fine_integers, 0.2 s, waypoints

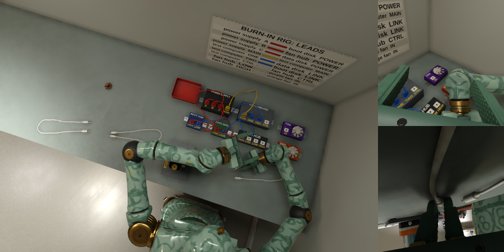R 489 -98 17, -53 62 -58, -77 -64 1, 10. L 564 -72 288, 56 -78 -28, -82 -54 -16, 90. Base. Camera 382 144 1272, 18 5 -98, 31 -95 1
48864,-9801,1676,-22589,10580,11731,1033,56356,-7201,28781,18688,-11650,15371,8956,0,0,0

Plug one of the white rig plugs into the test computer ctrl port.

48730,-9697,7853,-22592,10582,11719,90,50612,-7390,22067,18743,-14331,12128,8955,-41,-6,-5
